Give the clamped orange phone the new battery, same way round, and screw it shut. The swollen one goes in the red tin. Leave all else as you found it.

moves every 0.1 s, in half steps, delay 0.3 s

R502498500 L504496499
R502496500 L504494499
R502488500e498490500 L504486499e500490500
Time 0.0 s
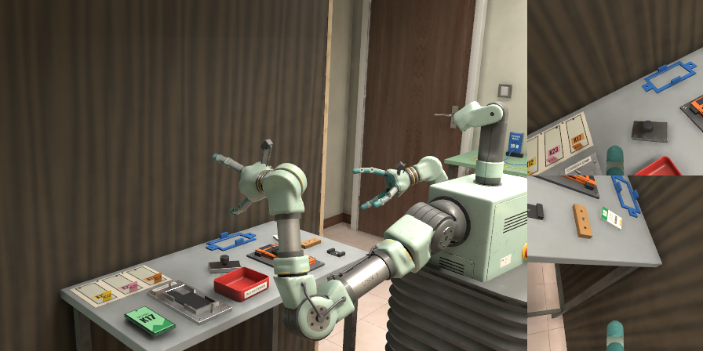C514 R586626679408532479473487595142t500418647i571541647m429541647e691654699 L485589581455518588585478548142t500582647i571459647m429459647e525643508

R504476499e500480500 L504476499e500480500
R504464499e500466498 L504464499e500466502
R504452499e500456498 L504452499e500456502
R504442499e498446500 L502440500e498444500
R502432500e495438505 L502430500e496432499
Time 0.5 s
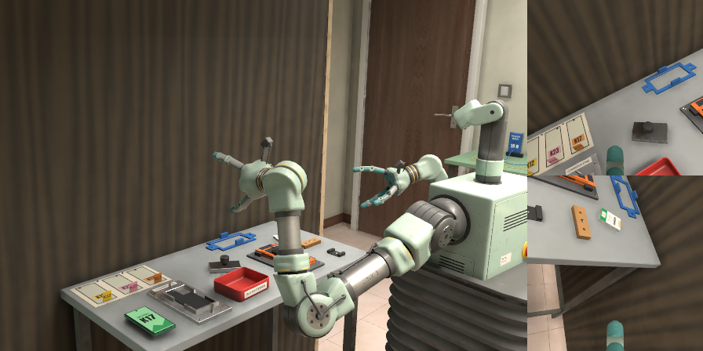C514 R586623679408532479473487595142t500418647i571541647m429541647e691651699 L485586581455518588585478548142t500582647i571459647m429459647e525640508

R502430500e495436505 L502430500e496432499
R502434500e496440503 L504434499e498436498
R504440499e498442500 L504438499e500442500
R504442499e500444500 L504440499e500444500
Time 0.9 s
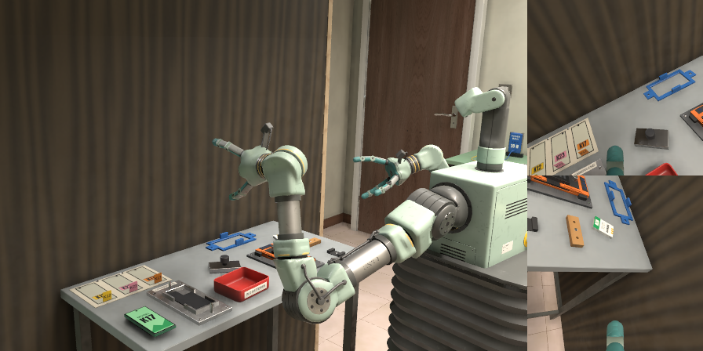C514 R586613679408533479473487596142t500418647i571541647m429541647e690642700 L485576581455518588585478548142t500582647i571459647m429459647e525630508

R504444499e500446500 L504442499e500446502
R504442499e500446500 L504442499e500446500
R502444500e500446498 L504444499e500448502
R502440500e500444498 L504442499e500444502
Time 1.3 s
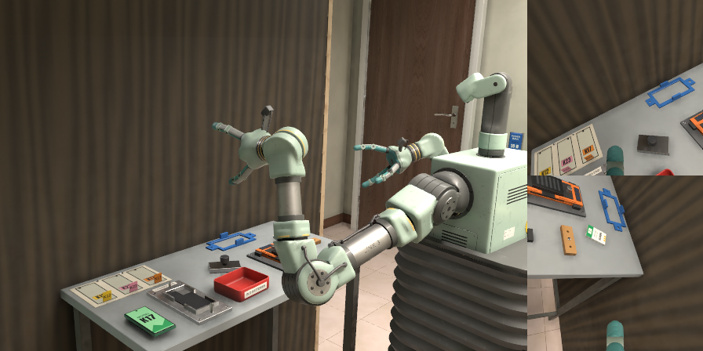C514 R586605679408533479473487596142t500418647i571541647m429541647e690635700 L485568581455518588585478548142t500582647i571459647m429459647e525623508

R502440500e500442498 L504438497e500442502
R504434499e498438500 L504434497e498436500
R504438499e498442500 L504436499e500440500
R504438499e498442500 L504438499e500440500
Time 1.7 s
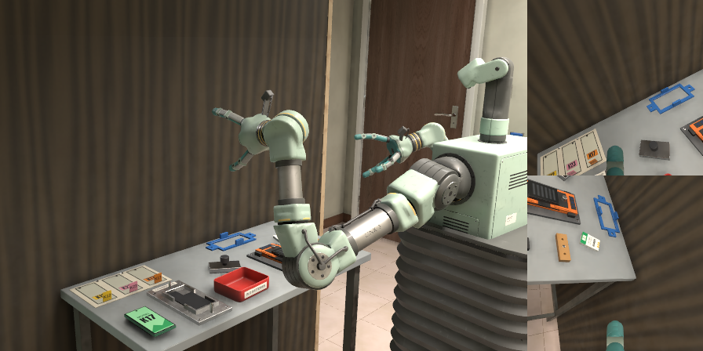C514 R585595679408533479473487595142t500418647i571541647m429541647e690624700 L485558581455518588585478548142t500582647i571459647m429459647e525612508

R504442499e500444500 L502440500e500444500
R504442499e500444500 L502442500e500444500
R504444499e500446500 L504442499e500446502
R504442499e498446500 L504442499e500446502
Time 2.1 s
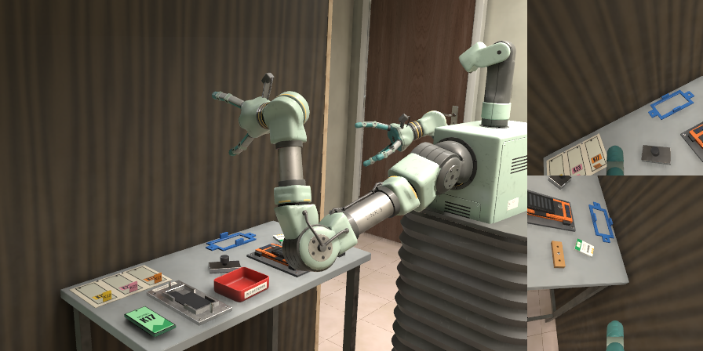C514 R586585679408533479473487595142t500418647i571541647m429541647e690614700 L485548581455518588585478548142t500582647i571459647m429459647e525602508

R502444500e498446498 L504442499e500446502
R502440500e498444500 L504440499e500442500
R502442500e500444498 L504442499e500444502
R504446499e501448496 L504446499e502450502
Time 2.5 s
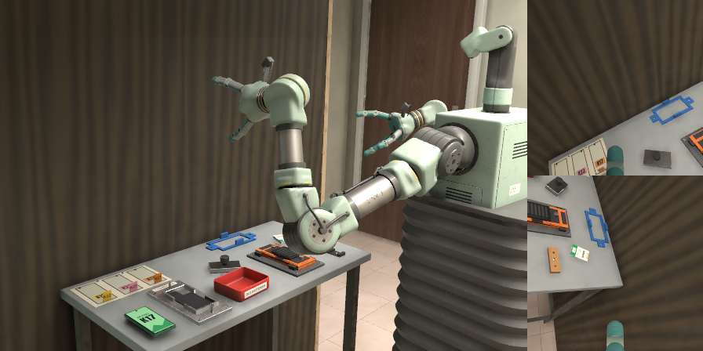C514 R586576679408533479473487595142t500418647i571541647m429541647e690605700 L485539581455518588585478548142t500582647i571459647m429459647e525593508

R504456499e505456493 L504456499e505460503
R504470499e503468495 L504468499e503472504
R504482497
hold
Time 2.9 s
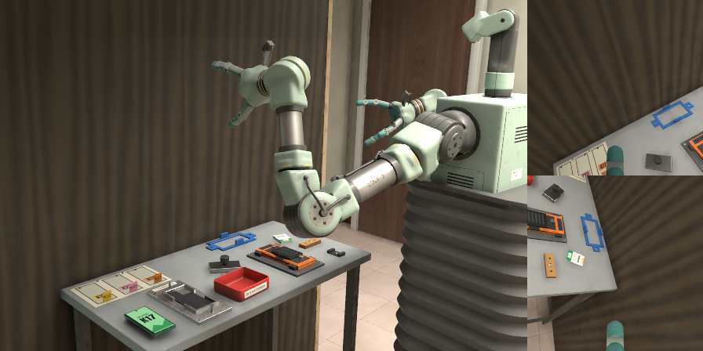C514 R585568679408532479473487595142t500418647i571541647m429541647e690597699 L485531581455518588585478548142t500582647i571459647m429459647e525585508

hold
hold
hold
R504496499
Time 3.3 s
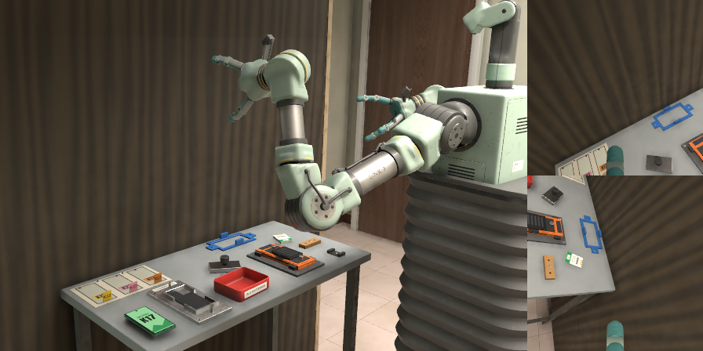C514 R586566679408533479473487596142t500418647i571541647m429541647e691594699 L485529581455518588585478548142t500582647i571459647m429459647e525583508

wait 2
L506494501
L507492503502502502500
L511490508504506501500
L514488512507508503500e500502502
L517486518509512503500e500502502
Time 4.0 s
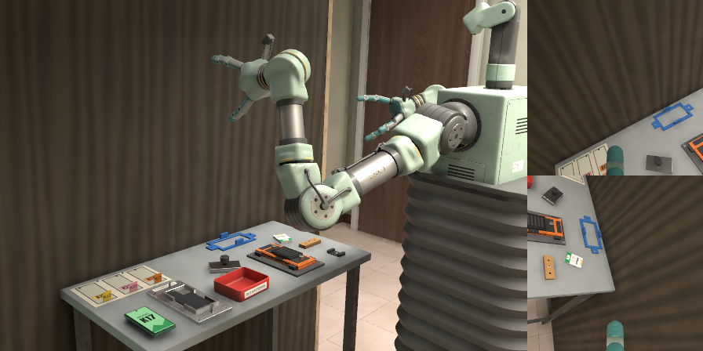C514 R585566679408533479473487595142t500418647i571541647m429541647e691594699 L485529581455518588585478548142t500582647i571459647m429459647e525583508

L521484521510514502500e502502500
L526480524513516504500e501506504
L529476528517518504500e499506506
L533472529519520503500e499508508
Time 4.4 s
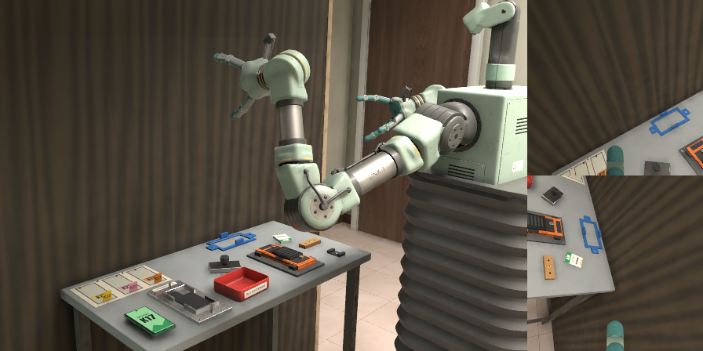C514 R585566679408533479473487595142t500418647i571541647m429541647e691594699 L487528583459515590587478543142t500582647i571459647m429459647e525584508

L537468531523524503500e500510510
L541464530527526502500e500510510
L545460530530528499500e500512512
L547456527534528497500e500514512
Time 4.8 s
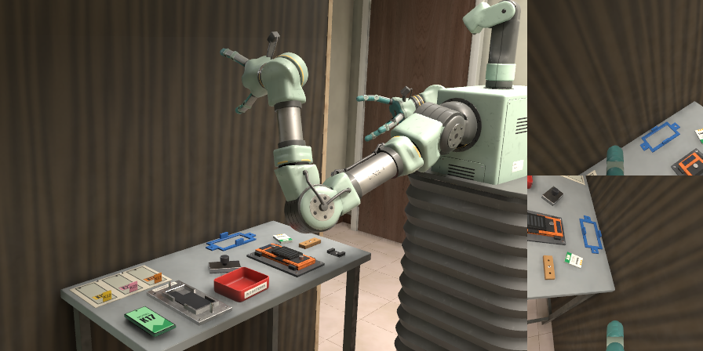C514 R586566679408533479473487595142t500418647i571541647m429541647e691594699 L490525588467507594591476534142t500582647i571459647m429459647e525585509

L546448523538530494500e498514514
L547444519541530492500e498514516
L545440513545532489500e498516516
L541436506548532485500e500516516
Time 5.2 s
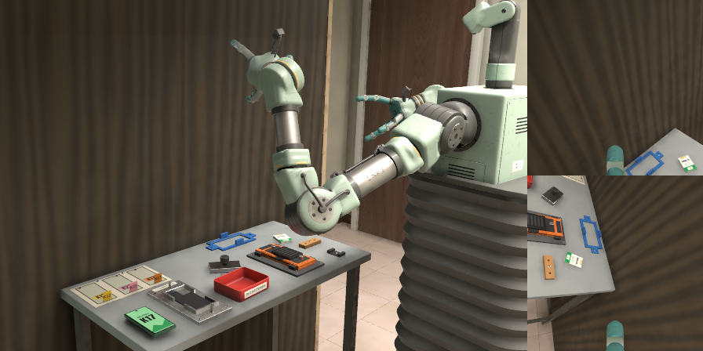C514 R585566679408533479473487596142t500418647i571541647m429541647e691594699 L497519593481493598595472516142t500582647i571459647m429459647e525586511

L534434499552532480500e501516518
L525432488553530474500e501518520
L511432482554528470500e499518520
L500434476555528461500e499518522
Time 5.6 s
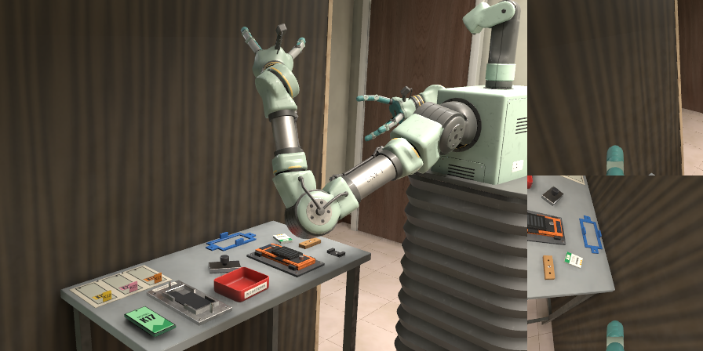C514 R585566679408533479473487595142t500418647i571541647m429541647e691594699 L504509595497471595594466493142t500582647i571459647m429459647e525589513

L486438474554530455500e497516523
L476444477551532448500e495510521
L472450486544536443500e491502520
L472456502535544438500e484486517
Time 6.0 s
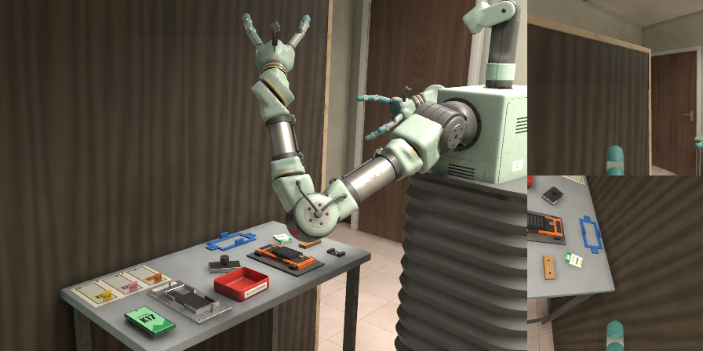C514 R586566679408533479473487595142t500418647i571541647m429541647e691594699 L507498593504444583584457467142t500582647i571459647m429459647e525591515

L477460522525552436500e477470511
L480466541514558431500
L482474555505562428500
L482484567499562425500
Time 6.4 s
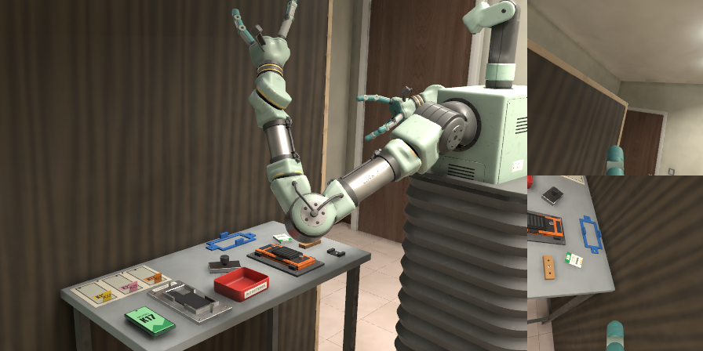C514 R585566679408533479473487595142t500418647i571541647m429541647e691594699 L502490590499424565560447440142t500582647i571459647m429459647e524592518

L479496572494560422500
L473512577489556417500e478432491
L469530577485550413500e482430491
L465548578480544410500e486434488
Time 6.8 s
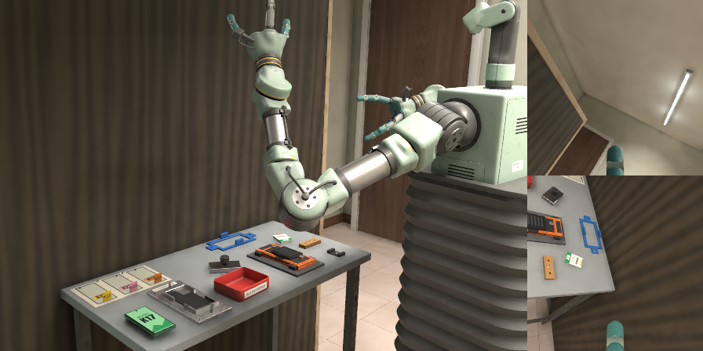C514 R585566679408533479473487596142t500418647i571541647m429541647e691594699 L498485599488424563507436424142t500582647i571459647m429459647e519581518

L465566578478538408500
L467584578476532407500
L475604579472526405500
L487620577468520406500
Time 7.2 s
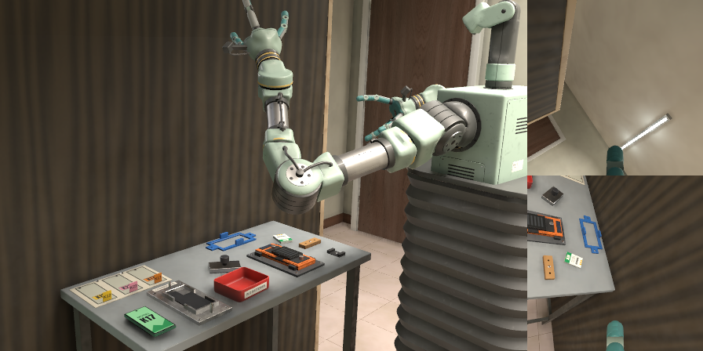C514 R586566679408533479473487596142t500418647i571541647m429541647e691594699 L491491612474438574456439434142t500582647i571459647m429459647e517571516

L503636572464516408500
L518648566460512411500
L529658556455508418500e487476522
L539666547450506425500e487476522
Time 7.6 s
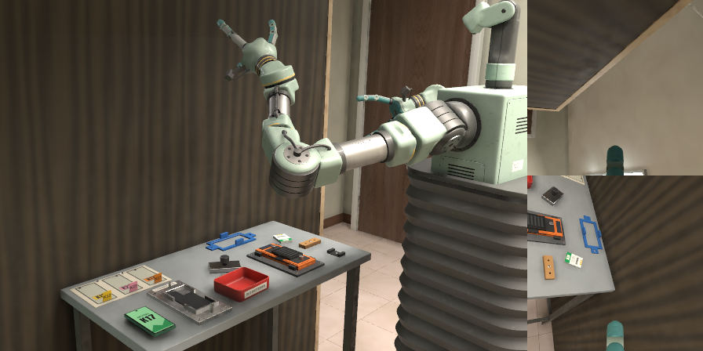C514 R585566679408533479473487595142t500418647i571541647m429541647e691594699 L487505624462463585424460448142t500582647i571459647m429459647e516565515

L546674538445506433500e487480524
L553680532441506442500e485488535
L561682527438508453500e484496541
L566678520437510461500e483498547
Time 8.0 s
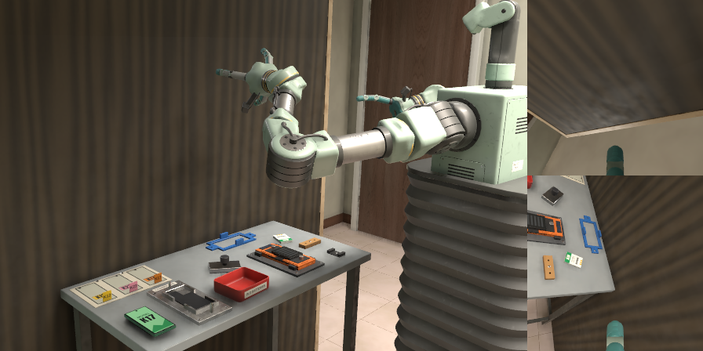C514 R586566679408533479473487596142t500418647i571541647m429541647e691594699 L489531634458503591410489458142t500582647i571459647m429459647e514560517

L570670510438512467500e483500551
L572658497439512471500e484498553
L573646485440512475500e485500549
L571632475440514479500e487496546
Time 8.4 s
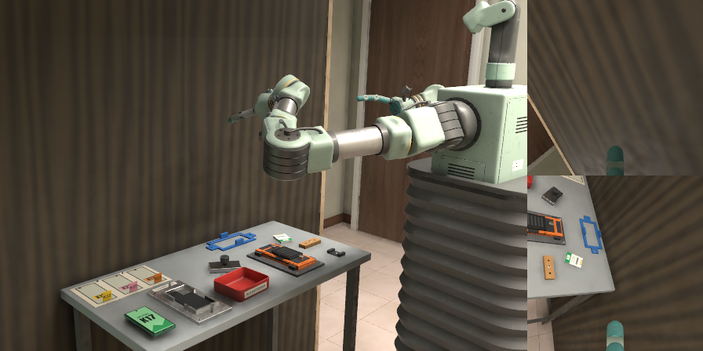C514 R586566679408533479473487595142t500418647i571541647m429541647e691594699 L499565639469547583407504463142t500582647i571459647m429459647e511558524

L566618466443514482500e488494544
L562606458443514486500e488490542
L557596451446514488500e490492542
L553582448450514489500e492490540
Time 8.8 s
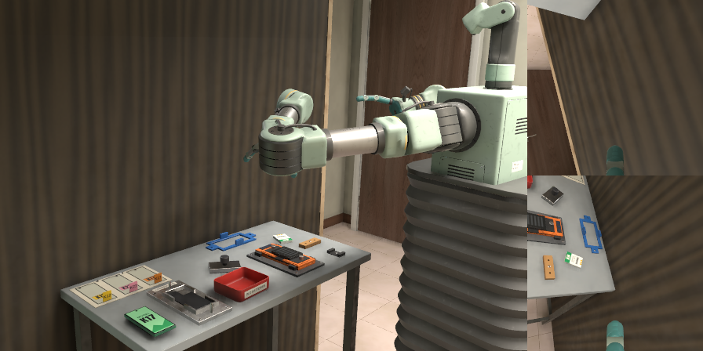C514 R586566679408533479473487596142t500418647i571541647m429541647e691594699 L509587637481572567406506467142t500582647i571459647m429459647e510558529

L545570447452514491500e491484536
L540560445456512492500e493484531
L534552446459512494500e495490533
L530542447463510495500e497492531
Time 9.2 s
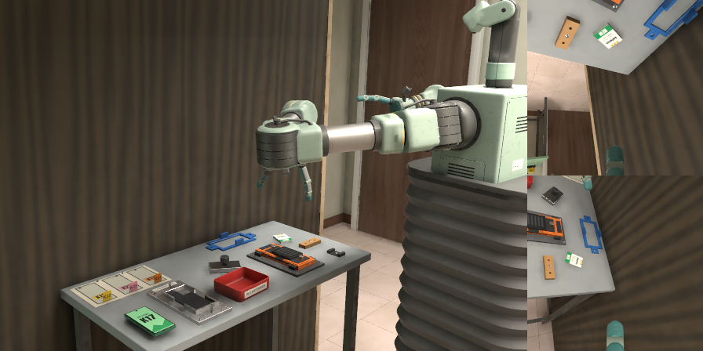C514 R586566679408533479473487596142t500418647i571541647m429541647e691594699 L520606628493591541404504474142t500582647i571459647m429459647e508556536

L525532452467510497500e496488527
L521530454469508499500e495490523
L518522459473508498500e497494523
L515516465478508499500e496492517
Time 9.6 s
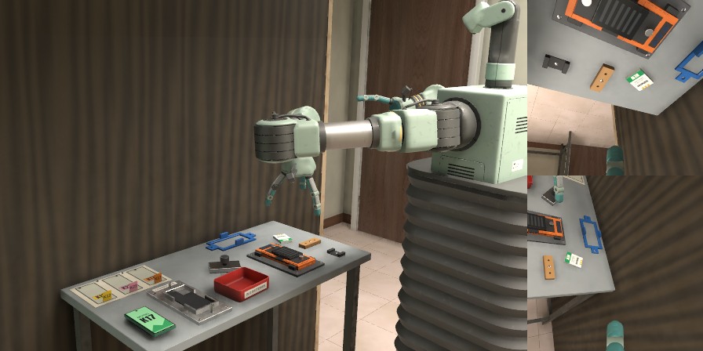C514 R586566679408532479473487595142t500418647i571541647m429541647e691594699 L525615619498598520402502479142t500582647i571459647m429459647e507554540

L512510470482506499500e498492516
L508510474486504498500e498492510
L507504481490502500500
L504502489494502499500
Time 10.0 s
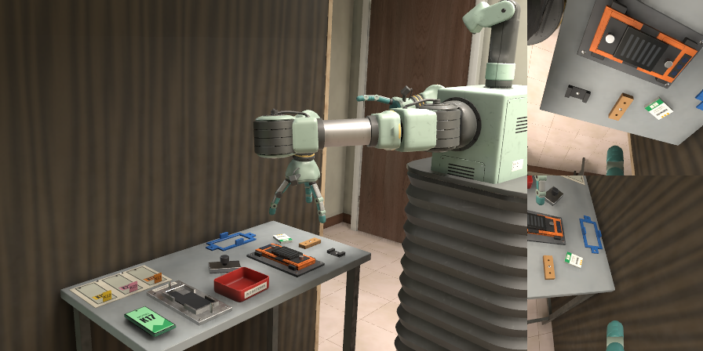C514 R586566679408532479473487595142t500418647i571541647m429541647e691594699 L528619613499600507401501483142t500582647i571459647m429459647e507553542

hold
hold
hold
hold
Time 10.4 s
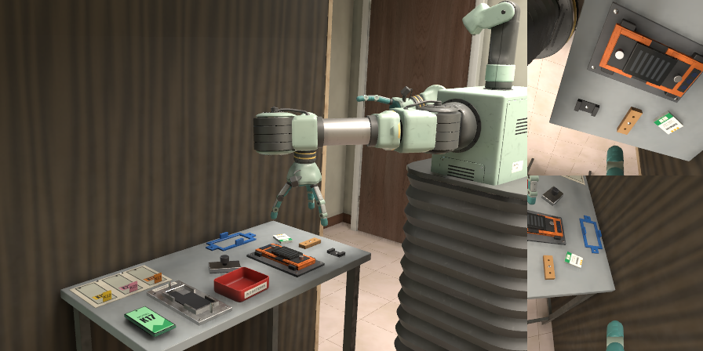C514 R586566679408532479473487596142t500418647i571541647m429541647e691595699 L528620610500600501401500485142t500582647i571459647m429459647e507552543

hold
L504496497
L506496497
hold
L504496497
hold
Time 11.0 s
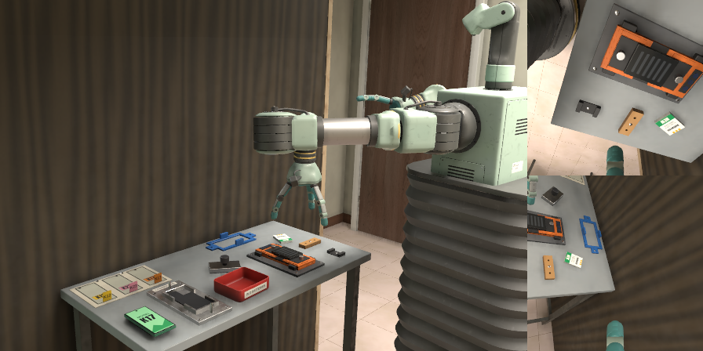C514 R586566679408532479473487595142t500418647i571541647m429541647e691594699 L529620610500600500401500485142t500582647i571459647m429459647e507552543

hold
L497502505500510500500t500494500i495503500m505503500
L492506511500522500500t500488500i489506500m511506500
L487512520500542502500t500488500i490506500m510506500
L484514525500556502500t500491500i491505500m509505500
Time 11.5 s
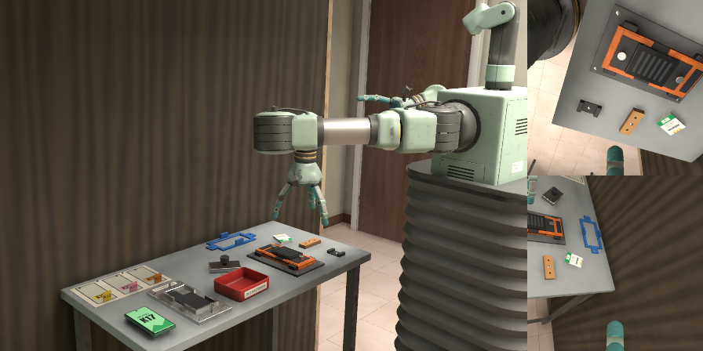C514 R586566679408532479473487595142t500418647i571541647m429541647e691594699 L529620609500600500401500486142t500581647i570460647m430460647e507552543

L480518527500566502500t500494500i491506500m509505500
L476520530500568500500t500495500i490506500m510506500
L475522532500570500500t500495500i490505500m509506500
L473524534500570500500t500493500i490505500m510506500
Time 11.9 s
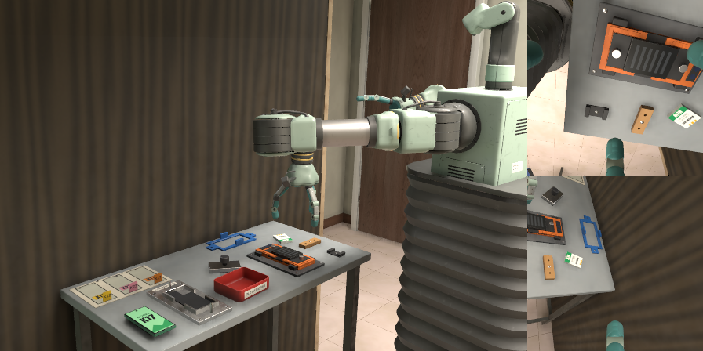C514 R586566679408532479473487596142t500418647i571541647m429541647e691594699 L526622613500600500400500508120t500568647i559466647m441466647e507553545

L471528537500570500500t500493500i490506500m510506500
L471530537502570502500t500492500i490506500m510505500
L469530539502570502500t500492500i490506500m510506500
L471532537502570502500t500491500i490506500m510506500
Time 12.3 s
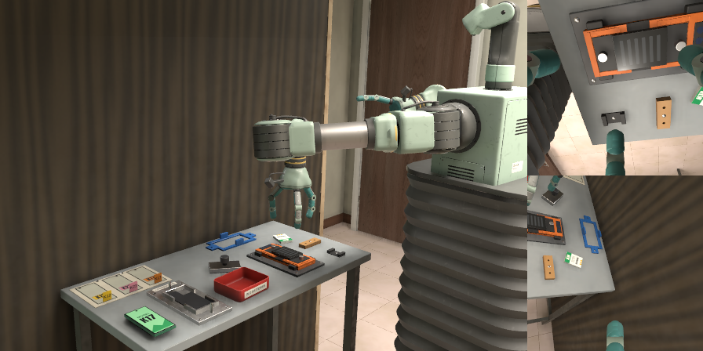C514 R586566679408532479473487596142t500418647i571541647m429541647e691594699 L521627619500600499413501549093t500559647i545474647m454474647e507558551

L471532537500570500500t500491500i489506500m511506500
L471534537500570500500t500491500i489506500m511506500
L473534534500570500500t500488500i489506500m511506500
L473536534502572502500t500488500i489507500m511506500
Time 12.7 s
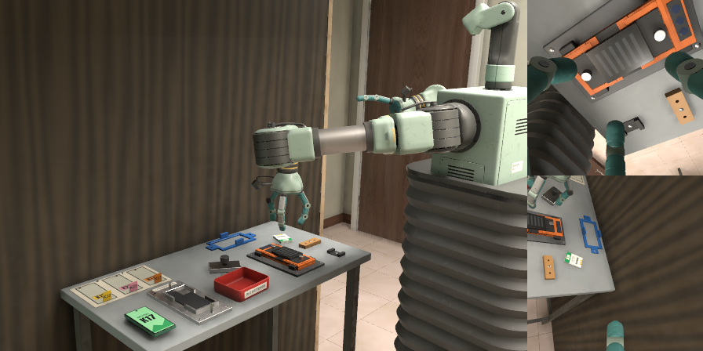C514 R586566679408532479473487596142t500418647i571541647m429541647e691594699 L516632625500600500438500578069t500549647i534481647m466481647e507563556

L476536530502572502500t500487500i490506500m511506500
L480534525500572502500t500487499i495503499m505503499
L483532521500570502500t500487499i496502499m504503499
L488532516500568500500t500495499m502502499
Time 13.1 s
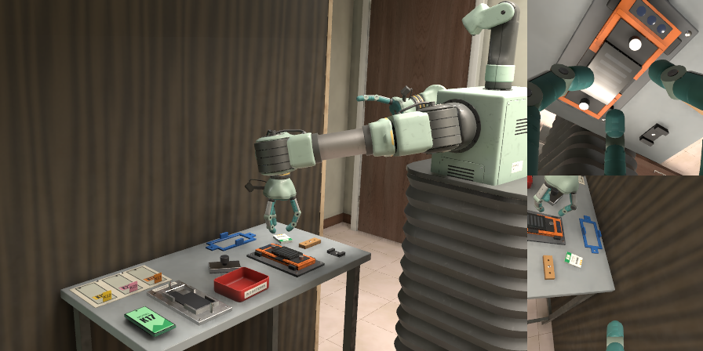C514 R586566679408532479473487596142t500418647i571541647m429541647e691594699 L512638630500600500468500595043t500537647i523487647m477487647e508567560

L492530511500560500500t500493497i486508494m514508494
L495528507500548500500t500498500i499501500m501500500
L499518504502530502500t500497501
hold
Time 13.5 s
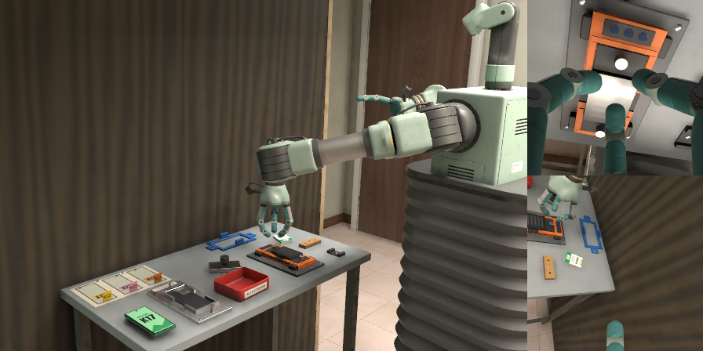C514 R586566679408532479473487596142t500418647i571541647m429541647e691594699 L509644634500600499510501600024t500524646i516491646m484491645e510574564

Lt500499500i499500500m501500500
Lt500487494i483510491m517510491
L502496498500500500500t500498501i501499501m499500501
Lt500494498i494503497m506504497
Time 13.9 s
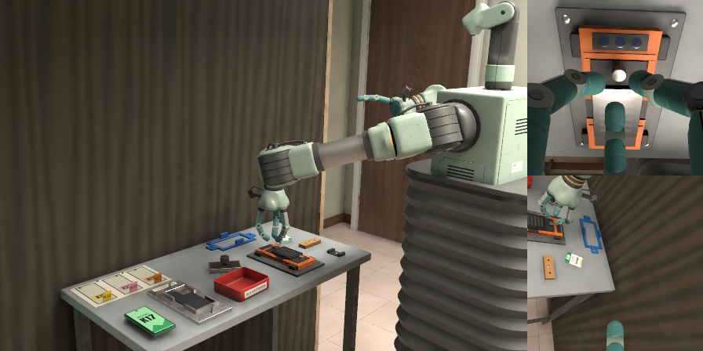C514 R586566679408532479473487596142t500418647i571541647m429541647e691594699 L508647634500600500523500597022t500521646i516491646m484491646e511576565

L502502500500506500500t500506503i510494504m491494504
L502512502500514500500
L503520504500524498500i507496503m493496503
L503522506500528498500
